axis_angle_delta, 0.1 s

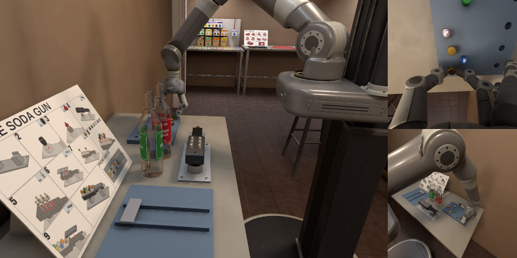R 591 -245 43, 2 0 -100, 100 4 2, 13, tips 0 -20 175, 30 118 163, 0 16 178, -30 117 164. Base. Camera 298 879 451, 15 -91 -39, -98 -17 2

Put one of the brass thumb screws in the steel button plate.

position: 0.0 0.0 0.4; gripper: 0.0; thumb: 0.0 1.3 -0.5; index: 0.0 -0.8 0.6; middle: 0.0 -2.1 -0.9; ring: 0.0 -0.7 0.5
base: 0.0 0.0 0.0
